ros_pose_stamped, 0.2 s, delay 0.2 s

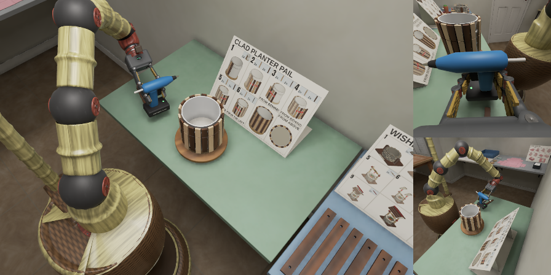R 443 207 133, -24 -84 -49, -97 23 8, 53. Base. Camera 23 -472 1001, 40 38 -83, 69 -72 0
pose: {position: {x: 0.4429, y: 0.2072, z: 0.1327}, orientation: {x: 0.551, y: -0.666, z: 0.284, w: 0.415}}
gripper: {position: 0.0532}
base: {forward: 0.0000, left: 0.0000, turn_left: 0.000}

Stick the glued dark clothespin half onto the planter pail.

pose: {position: {x: 0.3577, y: 0.1586, z: 0.1479}, orientation: {x: 0.487, y: -0.712, z: 0.218, w: 0.457}}
gripper: {position: 0.0527}
base: {forward: 0.0000, left: 0.0001, turn_left: 0.000}
